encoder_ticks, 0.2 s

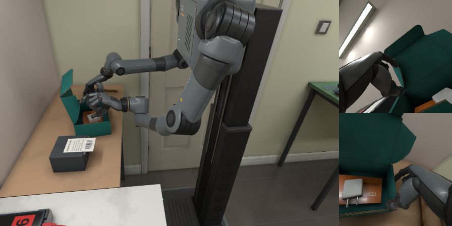R joints -11 25 -15 109 12 -56 43, 498 -266 63, 2 27 -96, 96 -29 -6, 38, tips 17 9 124, 27 84 125, 6 44 75, -13 40 67. L joints 17 5 -73 64 -82 -82 119, 498 -68 123, 86 12 -50, -49 -10 -86, 41, tips 16 -9 123, 27 -88 124, 6 -44 75, -13 -40 67. Torso joints 830. Base. Camera 328 766 626, -18 -83 -53, -98 17 6
1928,2334,1883,3290,2182,1406,2536,38,17,9,124,27,84,125,6,44,75,-13,40,67,2239,2108,1219,2781,1110,1114,3397,41,16,-9,123,27,-88,124,6,-44,75,-13,-40,67,830,0,0,2048

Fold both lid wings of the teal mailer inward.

1928,2335,1883,3290,2184,1408,2533,40,16,7,124,27,84,125,6,43,75,-13,40,67,2244,2119,1219,2789,1112,1127,3399,42,16,-8,123,27,-90,124,6,-44,74,-13,-40,67,830,0,0,2048
